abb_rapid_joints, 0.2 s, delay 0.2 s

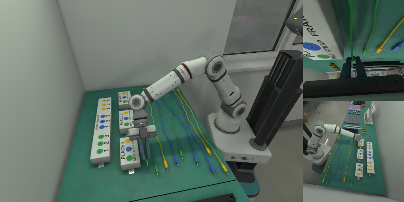R joints -27 33 83 50 66 74, 543 424 852, -22 68 -70, -94 -34 -3, 11. Torso joints 247. Base. Camera 471 822 1424, 9 -81 -59, -99 -10 -1
MoveAbsJ [-27.2,32.6,82.8,50.0,66.2,74.4], vmax, fine, tool0;
g_MoveTo 11.2;
Set_torso [247.3];
Set_base [0.0,0.0,0.0];

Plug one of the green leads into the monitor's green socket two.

MoveAbsJ [-28.4,33.3,69.5,36.6,72.7,74.5], vmax, fine, tool0;
g_MoveTo 0.0;
